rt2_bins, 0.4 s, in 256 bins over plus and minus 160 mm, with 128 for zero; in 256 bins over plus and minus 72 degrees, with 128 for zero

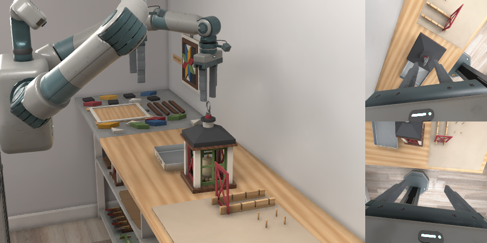R 411 -166 489, 0 0 -100, 0 -100 0, 128. L 703 -13 349, 0 0 -100, -76 -65 0, 52. Base. Camera 89 -1940 918, 25 92 -31, 97 -26 -1

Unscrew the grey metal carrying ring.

0 128 128 128 128 128 128 0 128 128 105 128 128 127 151 128 128 128
